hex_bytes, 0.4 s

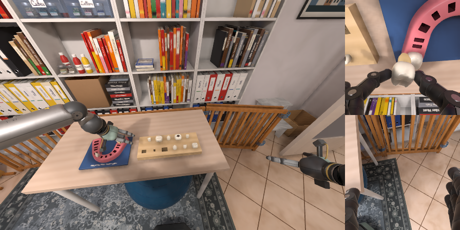R 505 478 256, 9 73 67, 100 -5 -8, 126, tips 0 -75 145, 23 74 147, 0 74 147, -23 74 147. L -321 558 430, 5 92 38, -99 1 10, 30, tips 0 25 145, 23 -86 140, 0 -23 147, -23 -86 140. Base. Camera 1441, 0 66 75, 100 0 0

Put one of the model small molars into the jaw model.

80080080080080080000080080080080080080080080080080080080080C96086C76A8056ABE0F800800800800800800800800800800800800800800800
